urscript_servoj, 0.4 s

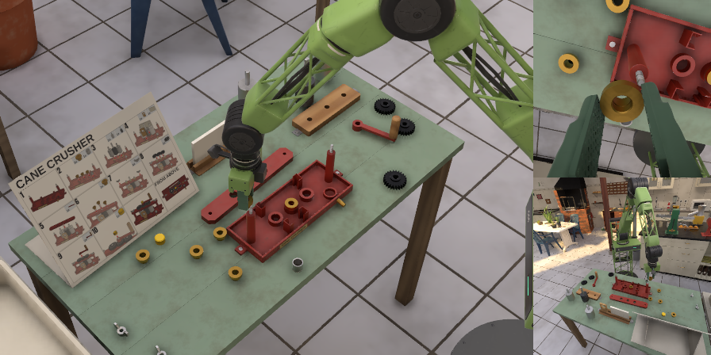R joints -7 40 105 0 34 8, 837 92 180, 1 0 -100, -2 -100 0, 33. Torso joints 716. Base. Camera 538 1164 1499, 15 -65 -74, -97 -23 1
servoj([-0.1182, 0.7024, 1.8331, 0.0007, 0.6007, 0.1410])
rq_move(174)
set_torso([0.716])
set_base([0.000, 0.000, 0.0000])

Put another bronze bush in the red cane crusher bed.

servoj([-0.0422, 0.6739, 1.9281, -0.0043, 0.5394, 0.0698])
rq_move(201)
set_base([0.000, 0.000, -0.0001])
